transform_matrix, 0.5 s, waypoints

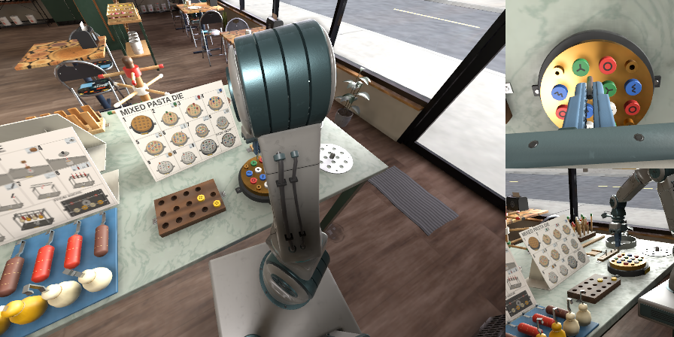R 465 -40 133, 1 1 -100, 15 -99 0, 6. Camera -3 128 627, 61 -19 -77, -30 -95 0
matrix: 0.989 0.148 0.006 0.465 0.148 -0.989 0.005 -0.040 0.006 -0.004 -1.000 0.133; gripper: 0.006

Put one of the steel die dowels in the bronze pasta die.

matrix: 0.989 0.148 0.000 0.350 0.148 -0.989 0.005 -0.008 0.001 -0.005 -1.000 0.139; gripper: 0.000
